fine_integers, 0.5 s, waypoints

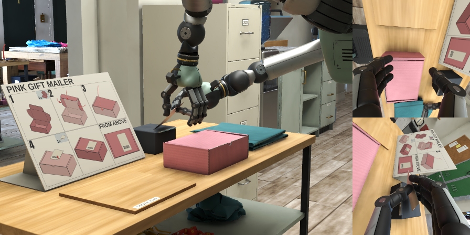R 658 -54 150, 49 81 -31, 56 -2 83, 0, tips 0 -5 141, 23 4 144, 0 8 146, -23 10 146. L 532 123 165, 15 0 -99, 99 -2 15, 79, tips 0 49 145, 23 -48 147, 0 -48 147, -23 -48 147. Camera -315 1409 433, 55 -82 -18, -83 -56 0
65817,-5425,15033,12835,21831,18276,0,0,-528,14132,2303,407,14388,0,845,14564,-2303,993,14551,53249,12289,16496,21688,21248,1608,7887,0,4894,14520,2303,-4771,14687,0,-4763,14675,-2303,-4811,14664

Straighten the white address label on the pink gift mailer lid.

55707,-2055,16941,13238,19879,19784,33,0,130,13820,2303,195,14324,0,13,14234,-2303,510,14408,53221,12277,16526,21685,21243,1612,7951,0,4928,14518,2303,-4769,14682,0,-4796,14675,-2303,-4866,14652
